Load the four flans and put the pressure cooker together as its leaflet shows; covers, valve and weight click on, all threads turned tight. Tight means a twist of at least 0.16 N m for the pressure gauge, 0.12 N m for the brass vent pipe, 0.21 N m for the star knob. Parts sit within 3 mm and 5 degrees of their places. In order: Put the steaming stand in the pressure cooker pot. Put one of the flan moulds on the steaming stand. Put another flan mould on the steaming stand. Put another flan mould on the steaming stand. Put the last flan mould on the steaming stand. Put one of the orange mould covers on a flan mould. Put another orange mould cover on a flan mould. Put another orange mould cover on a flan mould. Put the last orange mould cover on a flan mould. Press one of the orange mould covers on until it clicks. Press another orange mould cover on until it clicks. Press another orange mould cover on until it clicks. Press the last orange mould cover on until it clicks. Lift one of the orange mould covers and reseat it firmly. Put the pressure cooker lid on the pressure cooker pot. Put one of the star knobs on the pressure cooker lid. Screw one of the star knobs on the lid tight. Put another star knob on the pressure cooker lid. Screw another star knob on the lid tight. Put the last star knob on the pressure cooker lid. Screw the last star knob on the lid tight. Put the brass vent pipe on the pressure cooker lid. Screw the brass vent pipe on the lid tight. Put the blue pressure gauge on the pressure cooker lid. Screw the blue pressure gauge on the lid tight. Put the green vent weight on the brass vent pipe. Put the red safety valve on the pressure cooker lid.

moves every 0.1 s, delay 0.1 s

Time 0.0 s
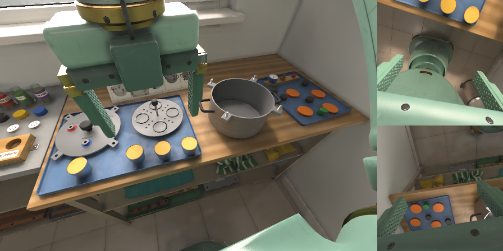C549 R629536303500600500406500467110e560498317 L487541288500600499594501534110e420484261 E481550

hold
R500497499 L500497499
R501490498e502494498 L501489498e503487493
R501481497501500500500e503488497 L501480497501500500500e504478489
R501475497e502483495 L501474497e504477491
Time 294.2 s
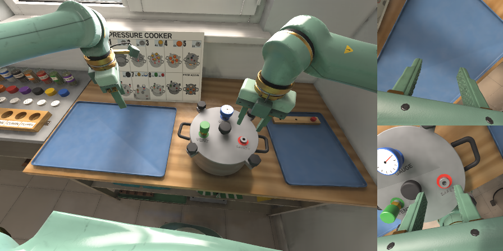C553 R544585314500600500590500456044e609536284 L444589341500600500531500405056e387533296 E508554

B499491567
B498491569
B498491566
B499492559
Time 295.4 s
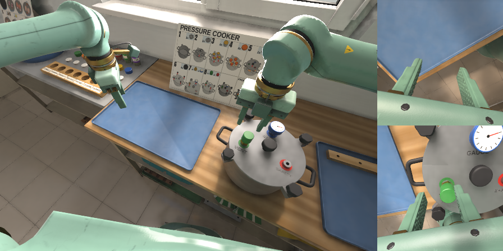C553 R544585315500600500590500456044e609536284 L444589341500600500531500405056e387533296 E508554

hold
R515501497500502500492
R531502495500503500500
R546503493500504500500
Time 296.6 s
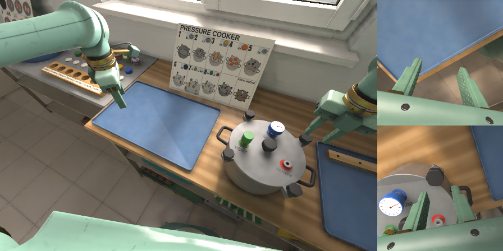C553 R595590307500600500580500440036e635537247 L444589341500600500531500405056e387533296 E508554

R561505491500507499500
R560504491500506499500
R559504491500506499500
R560505492500507499500
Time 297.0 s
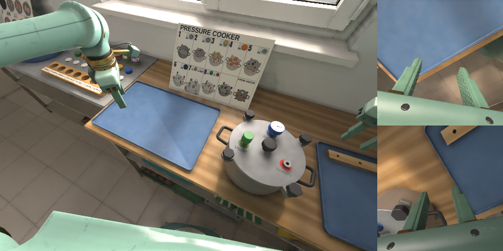C553 R620592303499600500574500433036e638536233 L444589341500600500531500405056e387533296 E508554

R560505492500507499500
R560507491500506499500
R558511492500506499500
R556517493500506499500
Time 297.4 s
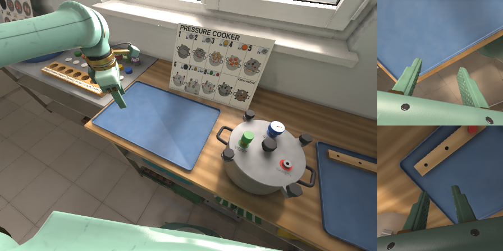C553 R646594299500600500567500426036e638536227 L444589341500600500531500405056e387533296 E508554

R553524493501506499500
R544534494501506499500
R534541496500506499500
R520538498500505499500e498509518
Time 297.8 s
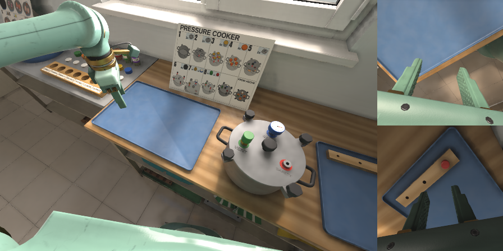C553 R669605296499600500560500420036e638539231 L444589341500600500531500405056e387533297 E508554

R507528500500504499500
R501515501
hold
hold
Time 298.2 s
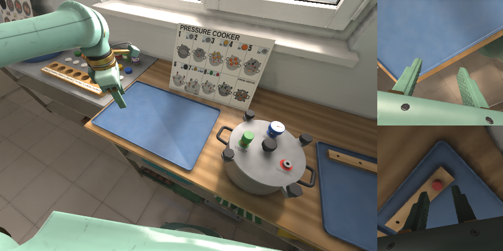C553 R674617295500600499555500417036e637542237 L444589341500600500531500405056e387533296 E508554

hold
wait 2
R499500500
hold
R499499500
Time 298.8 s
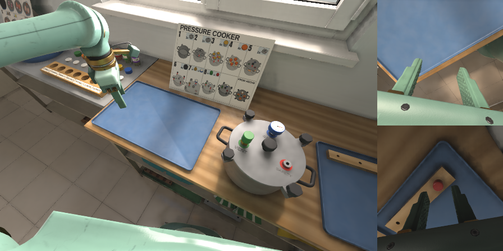C553 R674617295500600500556499417036e637542237 L444589341500600500531500405056e387533296 E508554

hold
hold
R500500500
R500506501
R499516501
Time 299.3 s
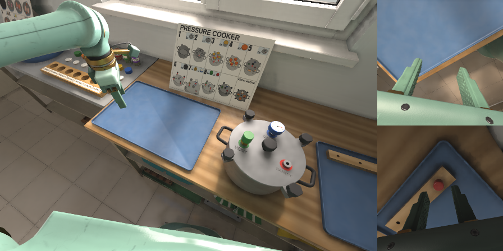C553 R674618295500600500555500417036e637542237 L444589341500600500531500405056e387533296 E508554

R499522501
R499521501
R500515500501500500500
hold
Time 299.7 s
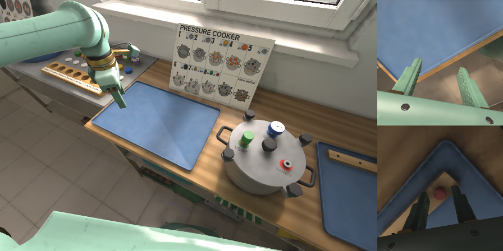C553 R674626296500600499556499417036e636545240 L444589341500600500531500405056e387533296 E508554

hold
hold
R500500500500500500464
hold
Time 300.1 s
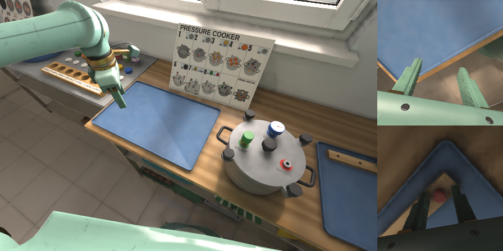C553 R674627296500600500556500417036e636546240 L444589341500600500531500405056e387533296 E508554

hold
R500499499
R500491499
R500477500
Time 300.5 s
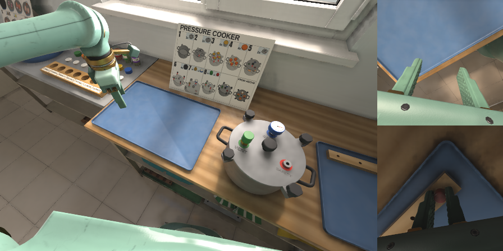C553 R674627296500600500556500417018e636546240 L444589341500600500531500405056e387533296 E508554

R491466499500503500500
R475464498500507500500
R460467498499510501500
R448472498499511501500
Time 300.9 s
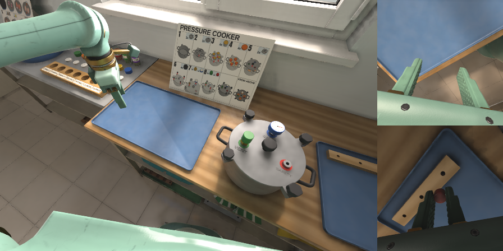C553 R667613296501600501550500413018e637541233 L444589341500600500531500405056e387533297 E508554

R441477497499512501500
R439480497500513501500
R439482496499513502500
R438483496499513502500
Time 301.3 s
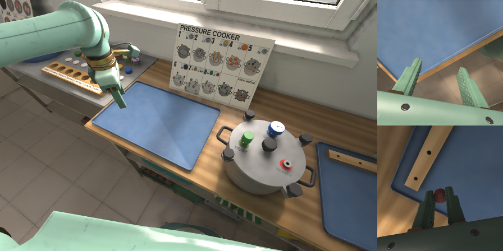C553 R642604295501600501533500406018e638537224 L444589341500600500531500405056e387533297 E508554

R438484497499513501500
R437484497499512501500
R437484497499512501500
R438484497499513501500
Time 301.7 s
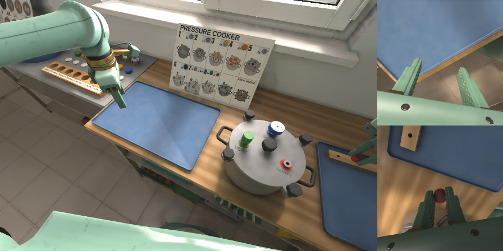C553 R616597294501600500515500401018e638537224 L444589341500600500531500405056e387533296 E508554

R438485497500513501500e498499528
R438486497500512501500
R439489497499512501500
R438494497499512502500
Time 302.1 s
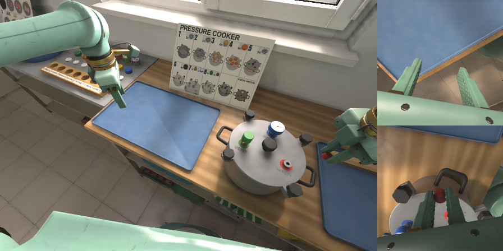C553 R589590293501600501496501400018e637537236 L444589341500600500531500405056e387533297 E508554

R449502497499511502500
R466511498499508501500
R482513498500505501500
R494507499
